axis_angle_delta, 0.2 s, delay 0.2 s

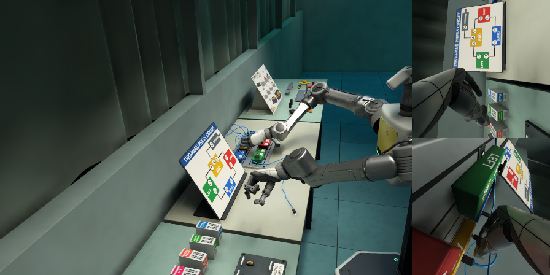R 766 -374 64, 81 -50 -31, 52 85 0, 0, tips 18 40 123, 19 60 124, 7 49 67, -11 47 60. L 687 383 183, 52 45 -73, -68 73 -4, 12, tips 16 -31 123, 18 -71 124, 7 -47 80, -11 -43 71. Base. Camera 636 1443 899, 17 -90 -40, -99 -14 -8

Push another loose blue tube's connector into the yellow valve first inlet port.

right position: 0.0 -0.1 -0.4; rotation: 0.26 0.93 -0.24 0.1; gripper: 0.1; thumb: 0.2 2.4 -1.1; index: 0.4 -2.1 -1.3; middle: 0.0 0.0 0.1; ring: 0.0 0.0 0.0
left position: 0.0 0.0 0.0; gripper: 1.2; thumb: 0.0 0.0 0.0; index: 0.0 0.0 0.0; middle: 0.0 0.0 0.0; ring: 0.0 0.0 0.0
base: 0.0 0.0 0.0
